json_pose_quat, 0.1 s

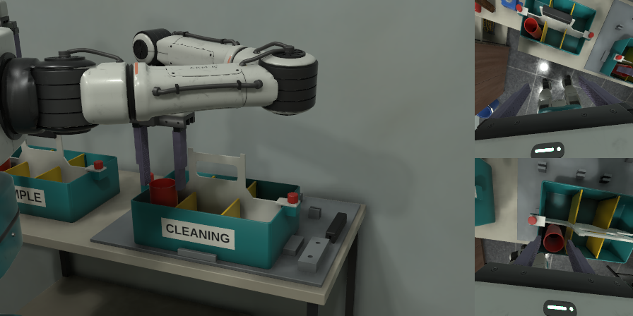R 315 -340 973, 0 0 -100, -44 -90 0, 66. L 369 -5 1147, 0 0 -100, 0 -100 0, 128. Base. Camera -713 -421 1376, 94 -6 -33, -7 -100 -2
{"right": {"position": [0.315, -0.340, 0.973], "rotation": [0.001, 0.974, -0.225, 0.000], "gripper": 0.066}, "left": {"position": [0.369, -0.005, 1.147], "rotation": [0.000, 1.000, 0.000, 0.000], "gripper": 0.128}, "base": [0.000, 0.000, 0.000]}

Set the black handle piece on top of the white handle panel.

{"right": {"position": [0.318, -0.346, 1.013], "gripper": 0.036}}
